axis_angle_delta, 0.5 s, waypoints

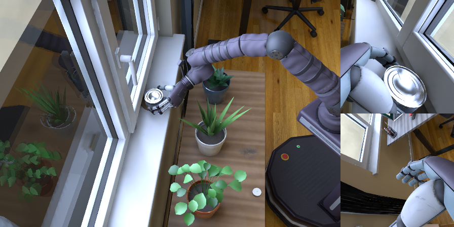R 492 -73 499, 62 73 -28, 60 -68 -43, 114, tips 15 -24 137, 21 109 141, 4 109 141, -13 110 136, -28 111 118. L 579 719 269, 62 63 -47, 71 -70 0, 91, tips 15 11 140, 23 -95 141, 6 -94 140, -9 -32 67, -23 -33 58. Camera -222 1133 1437, 49 -30 -82, -59 -81 -5

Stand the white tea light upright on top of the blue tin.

right position: 0.0 0.0 0.0; rotation: 0.68 -0.73 -0.12 0.1
left position: -12.0 -7.3 11.7; rotation: -0.40 0.25 0.88 18.0; gripper: 10.0; thumb: 0.0 0.4 0.0; index: 0.0 -0.5 0.0; middle: 0.0 -0.5 0.0; ring: 0.0 0.0 0.4; little: 0.0 0.2 0.5
